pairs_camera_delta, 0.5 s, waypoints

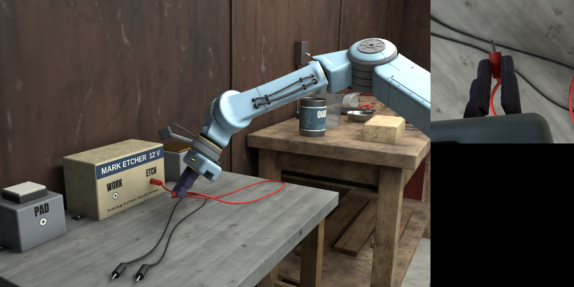R -77 97 893, -55 83 -5, -39 -20 90, 12. Base. Camera 372, -1 -97 -23

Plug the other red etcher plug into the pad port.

position x=-30 y=-12 z=+13 rotation rx=+0.1 ry=+12.7 rz=+3.3 grip=-12 | base forward=+0 left=+0 turn_left=+0.0
